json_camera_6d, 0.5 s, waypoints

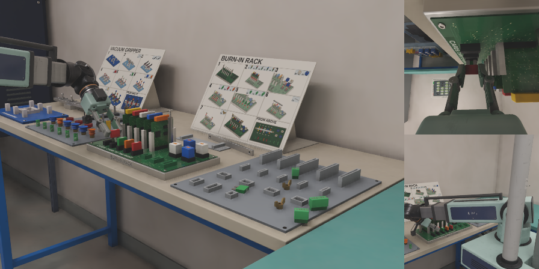R -268 -13 1359, 52 76 -38, 72 -17 67, 28. Base. Camera 390, 0 -97 -25
{"arm": {"position": [-0.268, -0.013, 1.359], "rotation": [-0.448, 0.625, 0.640, 0.725, -0.165, 0.669], "gripper": 0.028}, "base": [0.000, 0.000, 0.000]}

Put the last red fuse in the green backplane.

{"arm": {"position": [-0.266, 0.001, 1.360], "rotation": [-0.448, 0.625, 0.640, 0.725, -0.166, 0.669], "gripper": 0.000}, "base": [-0.001, 0.000, 0.000]}
